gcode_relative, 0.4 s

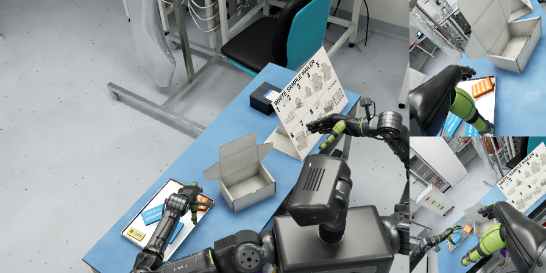R 375 -41 456, -17 89 -42, 97 8 -21, 96, tips 15 -12 123, 21 106 124, 4 106 125, -13 107 122, -28 104 102. L 397 372 124, 8 -7 -99, -98 20 -9, 96, tips 15 18 120, 21 -112 121, 4 -113 122, -13 -114 118, -29 -110 98. Base. Camera -628 258 1593, 68 3 -73, -7 -99 -11

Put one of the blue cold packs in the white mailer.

T1 G91 G1 X0.1 Y0.4 Z0.0
T2 G91 G1 X-21.5 Y81.9 Z-21.4 A14.5 B0.0 C-16.1 S96.0
